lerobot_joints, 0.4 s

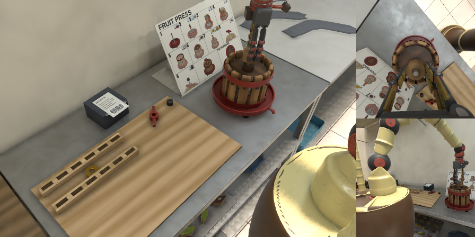R joints 28 23 30 81 0 47 -83, 577 -291 229, -1 0 -100, -82 57 1, 52. Torso joints 343. Base. Camera -13 509 884, 54 -43 -72, -61 -79 1
{"j1.pos": 28.1, "j2.pos": 22.6, "j3.pos": 29.7, "j4.pos": 81.2, "j5.pos": 0.0, "j6.pos": 46.7, "j7.pos": -83.1, "grip.pos": 39, "t1.pos": 342.9, "forward.pos": 0.0, "left.pos": 0.0, "turn_left.pos": 0.0}

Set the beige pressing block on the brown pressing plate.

{"j1.pos": 28.2, "j2.pos": 24.1, "j3.pos": 30.9, "j4.pos": 81.1, "j5.pos": 0.0, "j6.pos": 43.9, "j7.pos": -83.2, "grip.pos": 32, "t1.pos": 342.9, "forward.pos": 0.0, "left.pos": 0.1, "turn_left.pos": 0.0}
